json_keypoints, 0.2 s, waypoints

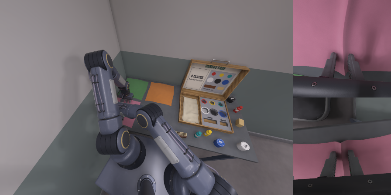R 225 369 13, 0 0 -100, -20 98 0, 23. L 409 404 13, 1 0 -100, -20 98 0, 23. Base. Head 26 54. Camera 37 34 775, 52 25 -81, 44 -90 0
{"right": {"points": [225.5, 369.1, 133.5, 229.7, 348.0, 13.4, 221.1, 390.1, 13.5]}, "left": {"points": [408.5, 403.8, 133.4, 404.8, 425.2, 13.5, 413.5, 383.3, 13.4]}, "base": [0.0, 0.0, 0.000], "head": [0.452, 0.950]}

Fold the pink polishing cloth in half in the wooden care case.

{"right": {"points": [225.1, 368.4, 129.7, 229.3, 347.0, 9.7, 220.5, 389.7, 9.7]}, "left": {"points": [408.7, 404.2, 130.4, 404.7, 425.4, 10.5, 413.4, 384.0, 10.4]}, "base": [0.0, 0.1, 0.000]}
